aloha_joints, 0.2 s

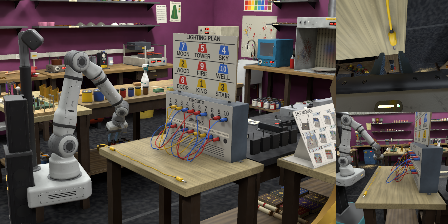R joints -18 8 134 45 44 -118, 373 216 916, -10 49 -87, -98 -20 0, 30. Torso joints 416. Base. Camera -300 -2013 1587, 40 89 -22, 91 -41 0
[-0.311, 0.138, 2.336, 0.785, 0.771, -2.062, 0.28, 0.416, 0.000, 0.000, 0.000]

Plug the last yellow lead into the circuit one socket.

[-0.310, 0.174, 2.341, 0.806, 0.754, -2.122, 0.28, 0.416, 0.000, 0.000, 0.000]
